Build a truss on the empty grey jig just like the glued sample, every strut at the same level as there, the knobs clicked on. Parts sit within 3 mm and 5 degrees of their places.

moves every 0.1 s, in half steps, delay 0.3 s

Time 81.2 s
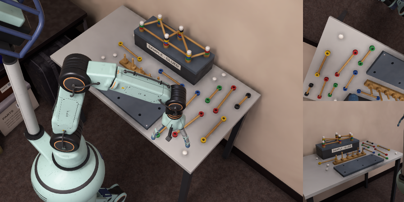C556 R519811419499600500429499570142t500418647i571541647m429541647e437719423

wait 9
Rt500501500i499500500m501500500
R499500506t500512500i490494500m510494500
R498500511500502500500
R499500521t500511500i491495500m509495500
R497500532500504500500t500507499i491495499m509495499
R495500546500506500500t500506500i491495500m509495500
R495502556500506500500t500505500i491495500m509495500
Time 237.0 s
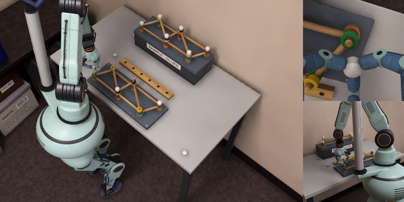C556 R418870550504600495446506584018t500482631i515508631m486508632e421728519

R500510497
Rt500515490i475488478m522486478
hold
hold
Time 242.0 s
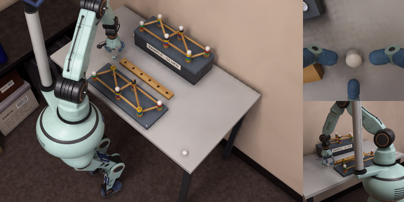C556 R442887592500600499495501600046t500469632i527515633m473516633e434753544

R500518503t500510500i490495499m510494499
Rt500508500i495498500m505497500
R500502500t500498499i499500499m501499499
Rt500503495i490494492m510494492
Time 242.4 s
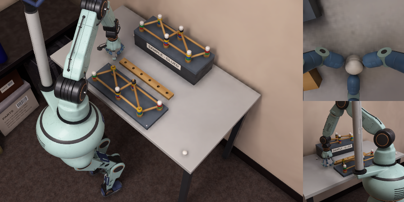C556 R441892592499600500495500600026t500479632i518510633m482511633e435756546

Rt500510490i481489483m520488483
Rt500517487i476486477m525486477
Ri477488480m524487479
R500496500t500516489
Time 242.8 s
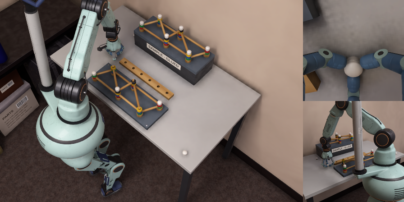C556 R441893592499600500495500600020t500481632i515509632m485509633e435756546

R500490500
R499476496i478487480
R499462488
R500446477
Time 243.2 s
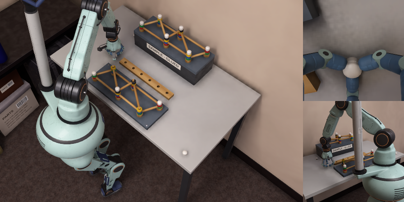C556 R441892592499600500495500600018t500482631i514508631m485507632e435756546

R501432464
R500428447
R501438432
R504448419
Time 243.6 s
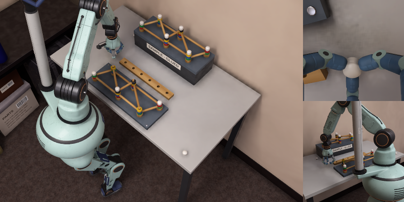C556 R441884590499600500495500600018t500482631i514508631m485507632e434750541

R503460412
R501472416
R501484426
R501494442i479486480m525488478
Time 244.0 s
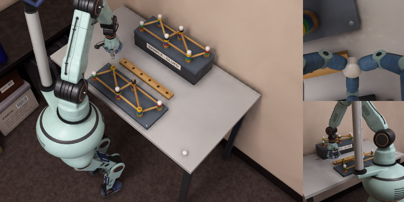C556 R442870575499600500495500600018t500482631i513508631m484507632e433736527

R501502459
R501508474
R500514487
R501514494
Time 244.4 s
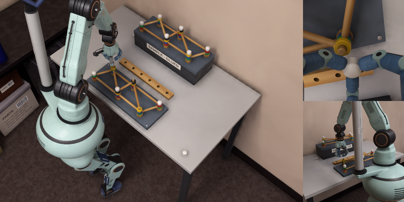C556 R443866559499600500495500600018t500482631i514508631m485507632e432729516

R499508498499500498500
hold
hold
hold
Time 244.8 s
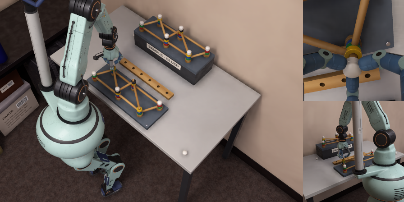C556 R443869555499600500495500600018t500482631i514508631m485507632e433729516

R501500502
R501504502
R501508502
R501510502
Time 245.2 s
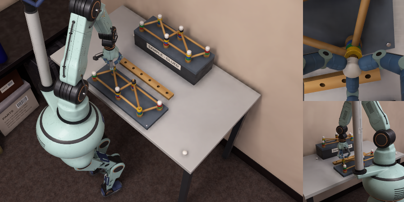C556 R443869555500600499495501600018t500482631i514508631m485507632e433729516

R500510500
R500510500
R500512500i479485480m526489477
R500512500
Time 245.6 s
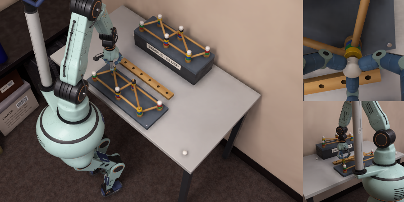C556 R443871555500600499495501600018t500482631i514508631m485507632e433730517

R500510500
R500508500
R500500500
hold
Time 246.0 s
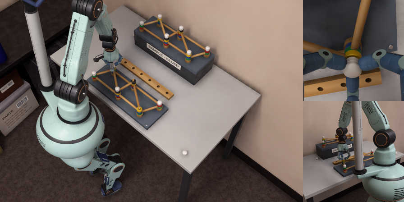C556 R443873555500600500495500600018t500482631i514508631m485508632e434731519

hold
hold
hold
hold
R500498500t500511493i485489488m518492487
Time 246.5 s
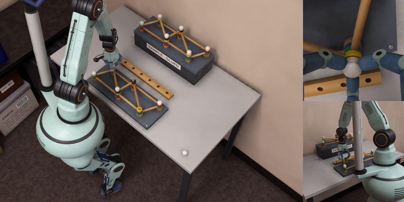C556 R443873555500600500495500600018t500482631i514508631m485508632e434731519

Rt500503499i496497498m505498498
R500498500t500498500i501501500m499501500
R500496500t500496500i503502500m497502500
R500490500t500493500i506504500m494503500
R498480501t500487500i513508500m488507500
R496466508t500491501i510507500m490506500
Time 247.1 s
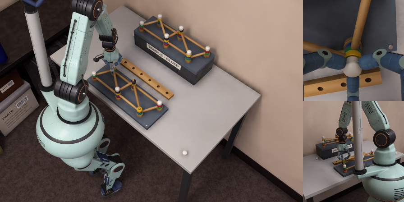C556 R443872555500600499495501600021t500480632i515508632m484508632e434731519

R495458519500502500500i507505500m494504500
R489468536499504498500m498502500
R486486551497504500500
R483496571499506498500
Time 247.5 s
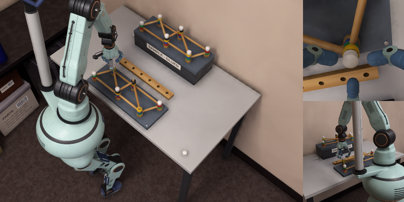C556 R442866557500600500495500600044t500469632i526515632m474514632e432729516

R484500585499506498500
R487500595500508497500
R492502599500508497500
R503504596500508497500
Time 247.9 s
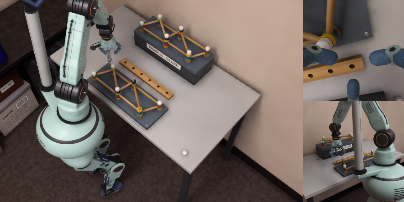C556 R439863569501600498499502600046t500469633i527516632m473515632e430730518

R513508593500508497500
R521514590499508498500
R529520588499508498500
R541526584499508496500
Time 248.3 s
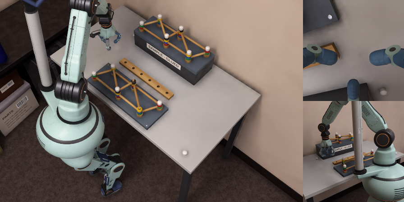C556 R438864591503600497506503600046t500469633i527516632m473515632e428738531

R551530580499508496500
R558536576500508497500
R567542572500508497500
R571546564500508497500
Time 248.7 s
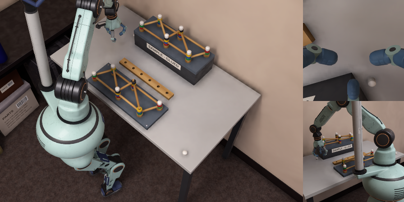C556 R445869610505600495512505599046t500469633i527516632m473515632e431751544

R571548557500508497500
R562546546500506497500
R554540534500504497500
R538530524
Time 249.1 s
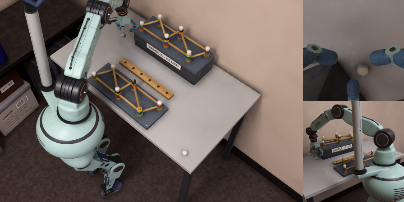C556 R459878626506600493519506598046t500469633i527516632m473515632e436771555

R523524513500502497500
R512516506
R504510502502500499500
hold
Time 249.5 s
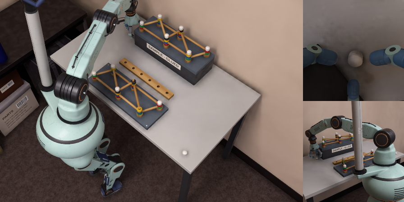C556 R469886633507599492521506597046t500469633i527516632m473515632e441792560

hold
R501514502t500505500i495497500m505497500
R503526500t500511500i490494500m510494500
R503526500m510494500
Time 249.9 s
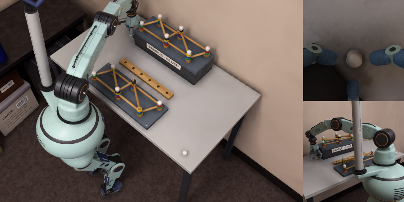C556 R470887633507599492522506597046t500469633i527516632m473515632e441795560

R502518499t500512500i490494500m510494500
Rt500509500i491495500m504498500
R500502500t500507500i496498500m504498500
Rt500499498i496497497m505497497
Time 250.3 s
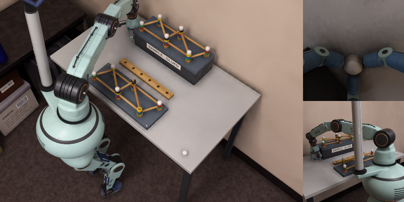C556 R471892633507599492522506597027t500478633i519511632m482510632e442798561

Rt500506492i486491488m516491488
R500500500t500513487i478487479m523487478
R500488500t500516487i476487478m524487478
R500474500t500516489m523488480
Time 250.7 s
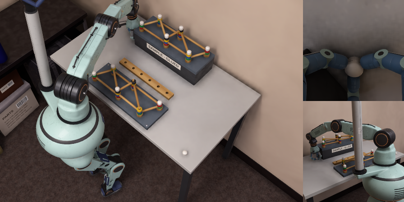C556 R471893633507599492522506597020t500482633i516509633m484509633e442799561

R500450500
R500430500t500512492i481489483m520490484
R498414497t500510493i484490486m518492487
R495410494500500500500
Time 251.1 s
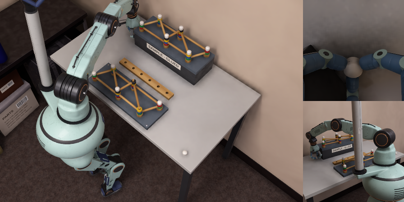C556 R471889633507599492522506597018t500482631i515509632m485507631e442797560

R487416480i482490485m519492486
R478430464t500510494i483491486m518492487
R469456446t500511493i482490485m519492486
R462478431t500513492i480489482m521490484
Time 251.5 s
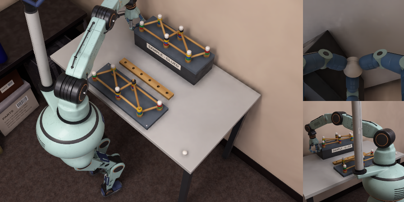C556 R470870632508599493522505598018t500482631i515508632m485507631e441784558

R457492414500500503500t500511493i482490484m519492486
R457498404t500512492i480488482m521490484
R462500398t500514490i478487479m523489481
R468500396t500515490i477487478m524489480
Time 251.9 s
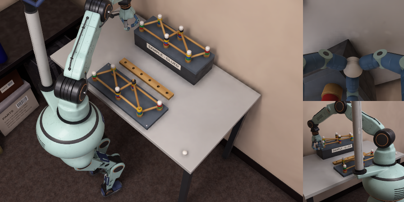C556 R463862619508599493522505598018t500482631i515508632m485507631e438762549

R478500399500500503500
R485500398
R492500400
R498500398
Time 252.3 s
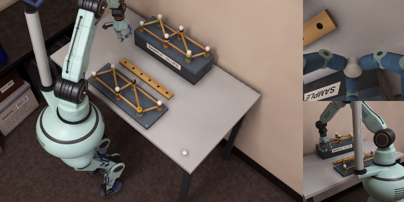C556 R455862596507600494521504598018t500482631i515508632m485507631e435745537

R506500400501500502500t500514491i479487480m523490482
R514500399t500510494i482489484m519492486
R520500397t500512492i480488481m521491483
R526500399t500509494i483490485m518493487
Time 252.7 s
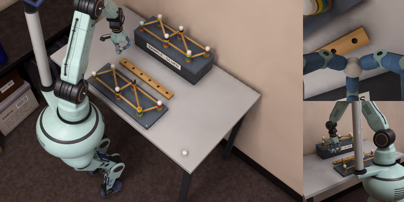C556 R454862574506600495521504598018t500482631i515508632m485507631e434735524

R536500402498500501500t500510494i482489484m519492486
R542500403t500512492i480488481m521491484
R544500409t500514491i478487478m523490481
R541502421498500501500t500515490i477486477m524489480
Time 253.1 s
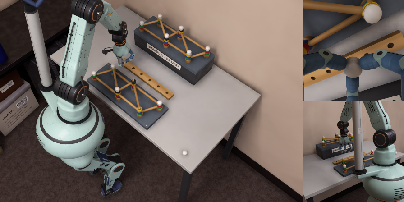C556 R460862552505600496521503598018t500482631i515508632m485507631e435728511

R534506439
R527512459
R516516478
R508516491
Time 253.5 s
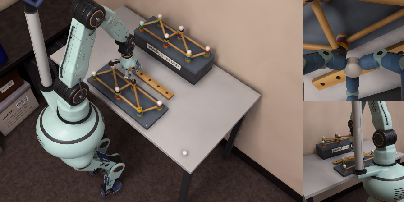C556 R469862533503600496521503598018t500482631i515508632m485507631e438725502

R503510498
hold
hold
hold
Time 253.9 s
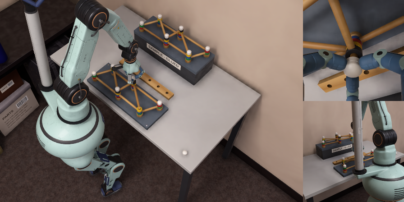C556 R472865528503600496521504598018t500482631i515508632m485507631e441726501

R498504501502500499500
R500506503
R501508502
R500510500
